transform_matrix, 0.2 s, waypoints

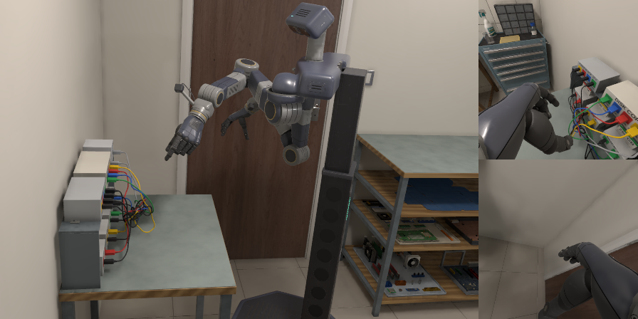R 390 -280 133, 0 0 -100, 100 0 0, 96, tips 15 -12 123, 21 106 124, 4 106 125, -13 107 122, -28 104 102. L 384 450 291, 53 23 -82, 40 -92 0, 39, tips 15 -9 124, 15 -84 126, 7 -43 74, -10 -40 66, -21 -39 59. Base. Camera -224 1760 834, 26 -90 -36, -95 -30 8
right matrix: 0.000 1.000 0.001 0.390 1.000 0.000 0.002 -0.280 0.002 0.001 -1.000 0.133; gripper: 0.096; thumb: 0.015 -0.012 0.123; index: 0.021 0.106 0.124; middle: 0.004 0.106 0.125; ring: -0.013 0.107 0.122; little: -0.028 0.104 0.102
left matrix: 0.749 0.403 0.525 0.384 0.331 -0.915 0.231 0.450 0.574 0.001 -0.819 0.291; gripper: 0.039; thumb: 0.015 -0.009 0.124; index: 0.015 -0.084 0.126; middle: 0.007 -0.043 0.074; ring: -0.010 -0.040 0.066; little: -0.021 -0.039 0.059
base: 0.000 0.000 0.000

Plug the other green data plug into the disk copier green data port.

right matrix: 0.000 1.000 0.002 0.390 1.000 0.000 0.002 -0.280 0.002 0.002 -1.000 0.133
left matrix: 0.779 0.372 0.505 0.358 0.312 -0.928 0.202 0.424 0.544 0.000 -0.839 0.294; gripper: 0.040; middle: 0.007 -0.043 0.073; ring: -0.010 -0.041 0.065; little: -0.021 -0.040 0.059
